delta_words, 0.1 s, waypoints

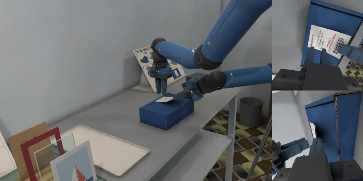R 162 427 1084, -65 50 58, 37 87 -33, 0. L 94 406 1116, 0 100 0, 78 0 -63, 20. Base. Camera 535, -3 33 94, 100 8 0

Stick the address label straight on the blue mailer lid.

R right 1 down 7 near 2 tipaway 0 close 1 L right 8 down 11 away 10 ccw 2 B499500500
